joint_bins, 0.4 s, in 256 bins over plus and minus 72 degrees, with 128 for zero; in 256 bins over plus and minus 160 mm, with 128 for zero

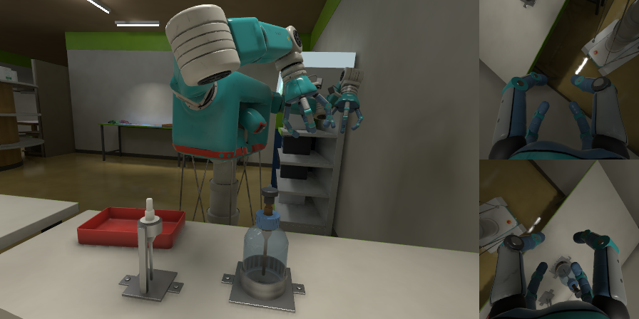R joints 71 69 -41 138 85 -98 157, 375 -227 288, 38 6 -92, 26 -97 5, 61, tips 0 -37 123, 37 0 123, 0 37 123, -37 0 123. L joints 73 48 -44 105 -80 85 -105, 438 87 292, -1 -50 -87, -100 -6 4, 52, tips 0 32 123, 32 0 123, 0 -32 123, -32 0 123. Torso joints 440. Base. Camera 474 -828 309, -43 88 -19, 89 45 5

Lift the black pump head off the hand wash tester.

128 128 128 128 128 128 128 123 128 128 128 128 128 128 128 128 128 128 128 128 128 128 128 128 128 128 128 105 128 128 128 128 128 128 128 128 128 128 128 128 128 152 135 102
